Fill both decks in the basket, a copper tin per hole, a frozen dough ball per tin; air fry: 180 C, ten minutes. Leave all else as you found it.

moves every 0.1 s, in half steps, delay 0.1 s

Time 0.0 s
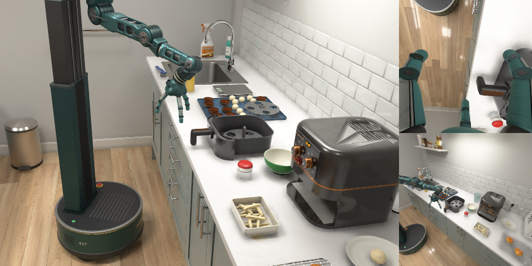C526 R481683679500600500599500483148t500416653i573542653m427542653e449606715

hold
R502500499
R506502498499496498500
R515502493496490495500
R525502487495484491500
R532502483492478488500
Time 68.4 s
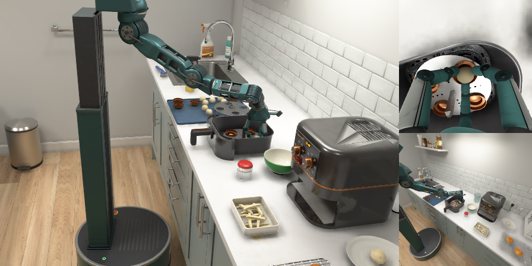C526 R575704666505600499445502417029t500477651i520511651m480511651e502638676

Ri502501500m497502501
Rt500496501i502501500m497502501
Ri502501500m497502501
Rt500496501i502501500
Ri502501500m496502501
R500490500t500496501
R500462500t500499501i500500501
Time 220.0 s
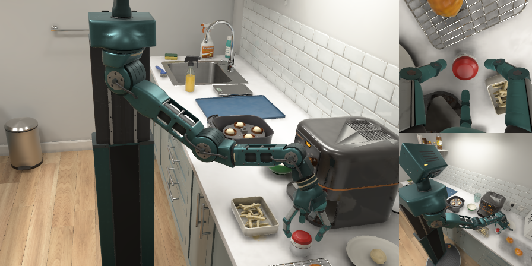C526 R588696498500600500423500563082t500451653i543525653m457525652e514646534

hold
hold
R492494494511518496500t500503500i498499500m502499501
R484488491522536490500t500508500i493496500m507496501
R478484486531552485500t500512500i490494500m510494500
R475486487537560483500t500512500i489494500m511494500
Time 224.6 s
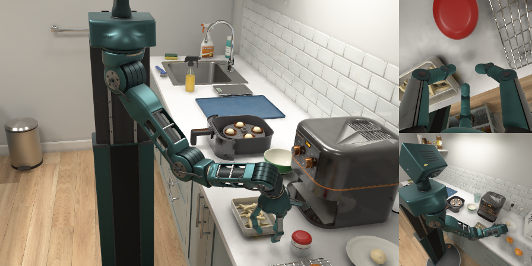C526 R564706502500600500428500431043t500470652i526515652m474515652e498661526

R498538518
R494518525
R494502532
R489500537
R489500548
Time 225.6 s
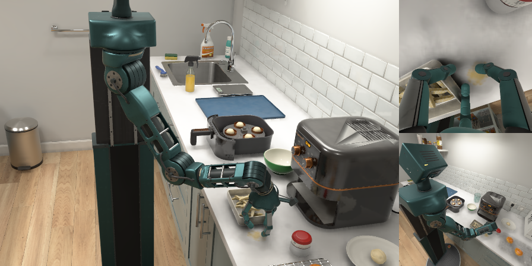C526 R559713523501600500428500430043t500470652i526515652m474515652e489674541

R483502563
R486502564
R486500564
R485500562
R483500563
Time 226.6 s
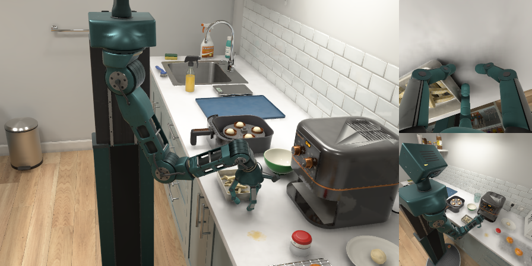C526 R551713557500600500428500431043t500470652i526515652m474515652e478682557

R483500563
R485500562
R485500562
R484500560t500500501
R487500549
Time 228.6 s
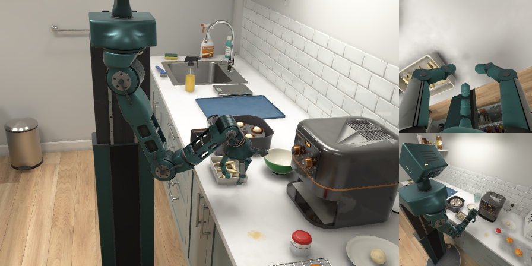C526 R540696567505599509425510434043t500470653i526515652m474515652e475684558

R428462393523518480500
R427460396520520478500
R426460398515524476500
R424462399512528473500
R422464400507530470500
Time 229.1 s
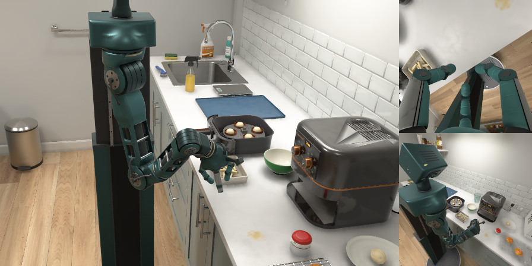C526 R522686540530593523420537454043t500470653i526515652m474515652e458687550

R420466400502532470500
R419466403497534467500
R416468408493536467500
R413466411487538467500
R412464414480540465500
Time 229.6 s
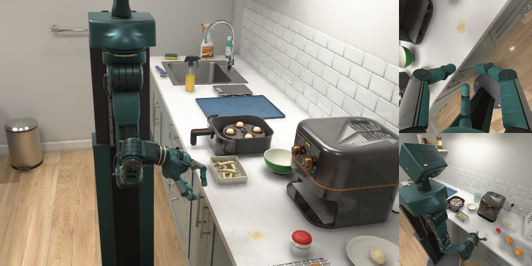C526 R500676515562578505424561477043t500470653i526515652m474515652e446688554

R412462416476542466500
R411460418475546468500
R411458418473548471500
R411456418472550474500
R414456419475552475500
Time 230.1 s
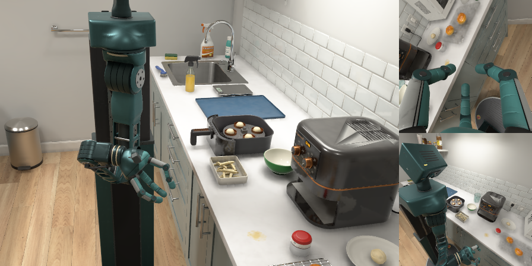C526 R477664492574554460438578489043t500470653i526515652m474515652e444689559

R414456419478552478500
R414458419483552480500
R417460422485552482500
R430466437489544485500
R448476452492532490500
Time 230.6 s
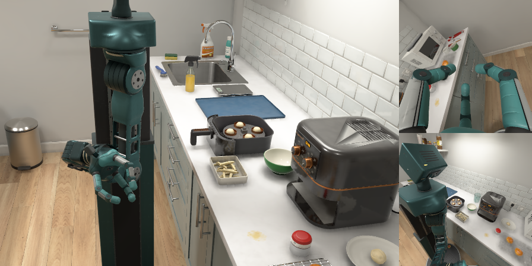C526 R455653472556533424451587501043t500470653i526515652m474515652e443689560

R472488474496518495500
R490496491
R499500498
hold
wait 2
B497500504
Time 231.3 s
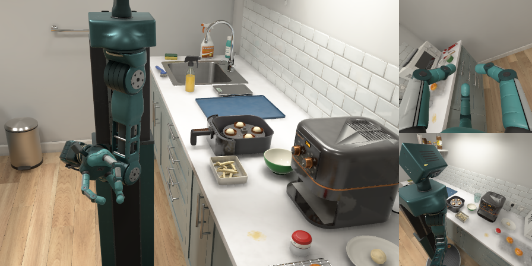C526 R451651468551531419453588504043t500470653i526515652m474515652e443689559

B487500515
B473499532
R501496508 B459498548
B449497560
B442497567
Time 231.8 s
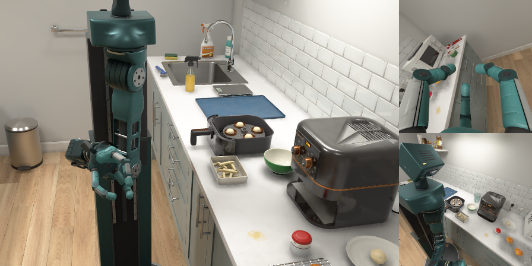C526 R460651481559531425453588499043t500470653i526515652m474515652e441689575

R497498505 B440496570
B440496570
B445497564
B453497554
B464498543
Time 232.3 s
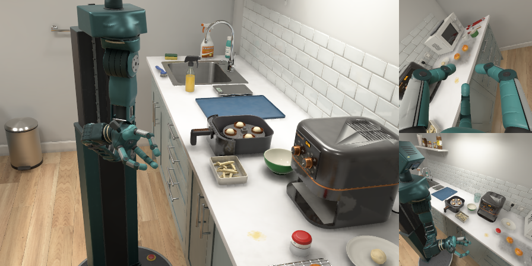C526 R472651519576530442454588487043t500470653i526515652m474515652e432689603

B477499526
R503504491 B491499510
R502504489 B499499510
B500499524
R504502499 B498499543
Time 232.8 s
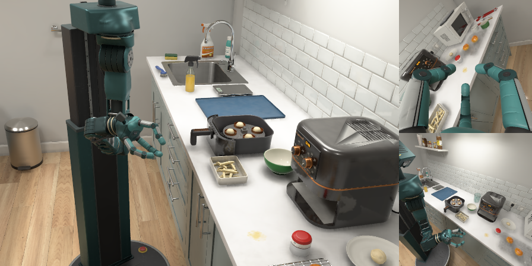C526 R475651529580531448456588483043t500470653i526515652m474515652e430689608

B496499557
R499496509 B495499566
B495499570
B496499570
B496499565
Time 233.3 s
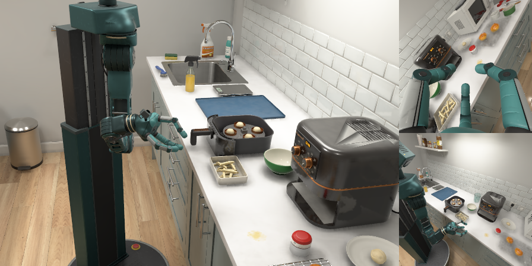C526 R494651547590530468461588474043t500470653i526515652m474515652e432689614

B497499557
B497499545
B498499530
B499499513
R499500496
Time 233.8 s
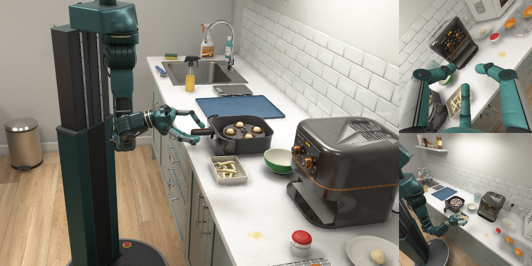C526 R505651562594531483466588467043t500470653i526515652m474515652e433689617

hold
hold
hold
hold
R522514514495498510500t500506500i496498500m504498500 B500500500
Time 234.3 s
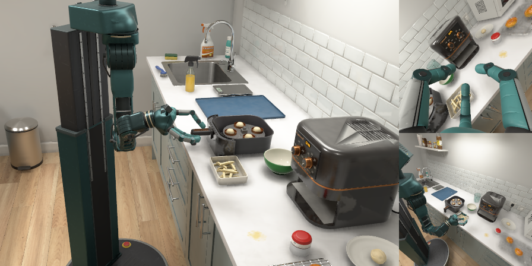C526 R505651562594531483465588468043t500470653i526515652m474515652e433689617

R545530527490498520500
R567542543483496531500t500506500i496498500m504498500
R578550556479494537500t500504500i496497500m504498500
R575554566475492538500i496498500m504498500
R564552571473492539500t500507497i493496497m507496497
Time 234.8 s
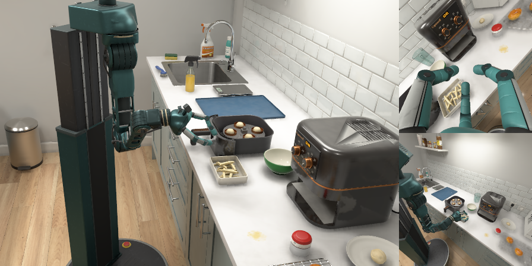C526 R520661571585550481447572455031t500477653i521512652m479512652e435689616

R553548575471490539500t500501500i498499500m501499500
R543546578469490540500m501500500
R534542581468490538500
R524538583468490538500t500499500m500500501
R514534584468492536500
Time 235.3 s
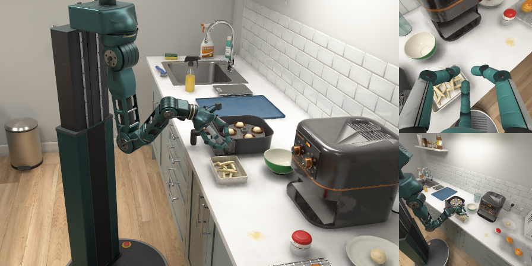C526 R532674592565570470432535435026t500479653i519511652m482511652e442688617

R505528585469496534500
R496520588468498532500
R486512591468498530500
R479506594467500526500
R474502597465504522500
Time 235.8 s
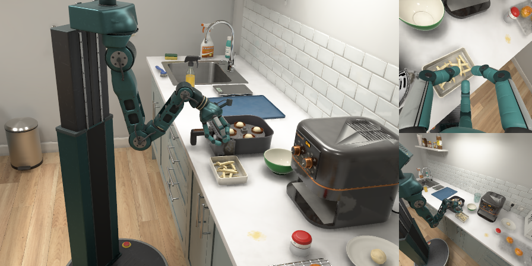C526 R530680614544574450430493429026t500479652i519511652m482511653e451687625

R467498602463506517500
R460494606461506511500
R452492609457510504500
R448490610455512498500
R442490610453514486500
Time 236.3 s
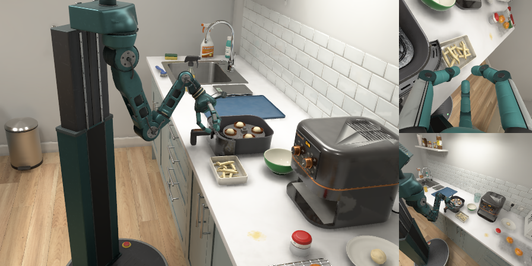C526 R520679641532555423427462443026t500479652i519511652m482511653e453683643

R437490608452516476500
R433488603454514465500
R435486594459510459500
R443488574466504463500
R458490552476502472500
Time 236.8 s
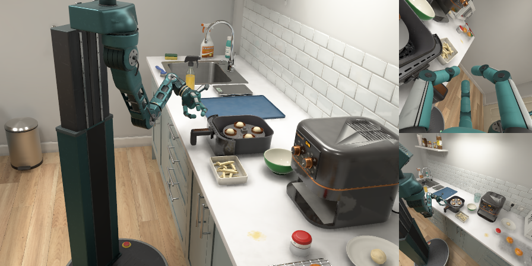C526 R503674668530511405412466468026t500479652i519511652m482511653e446679658

R479496526489502485500
R494498508
R499500498500500500500
hold
hold
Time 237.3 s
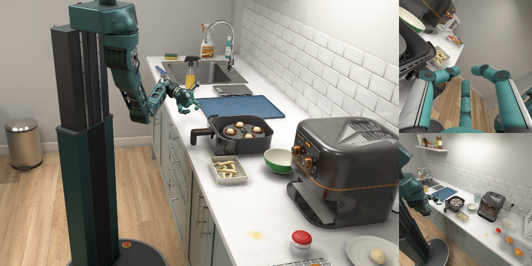C526 R499673673531500405408473471026t500479652i519511652m482511653e445678660

R500508500e500508500
R500522500e500520500
R502536499e500534500
R502548499e500542500
R500554500e500544500
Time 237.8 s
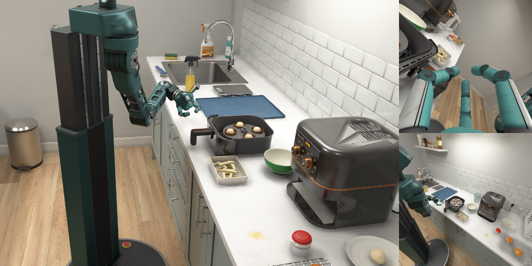C526 R499679673531500405408472471026t500479652i519511652m482511653e445684660

R500548500e500542500
R500540500e500542500
R499538498e500542500
R499538498e500542500
R500540500e500542500
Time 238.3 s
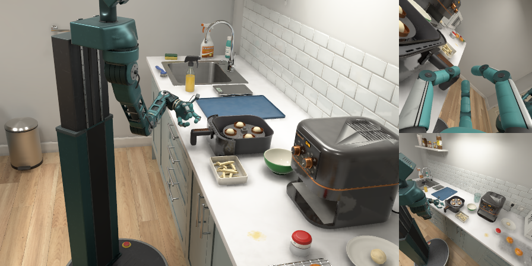C526 R499691673531500405408472471026t500479652i519511652m482511653e445695660

R500544500e500542500
R500542500e500540500
R500538500e500540500
R500530500e501540502
R500516500e501530502
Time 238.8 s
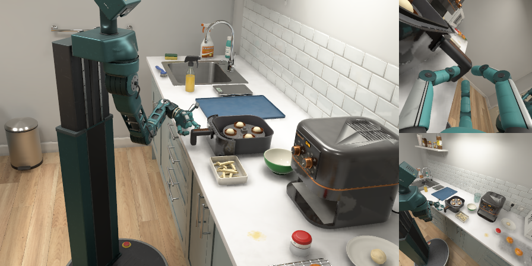C526 R499702673531500405409472471026t500479652i519511652m482511653e445706660

hold
hold
hold
hold
Ri502501500m498501500
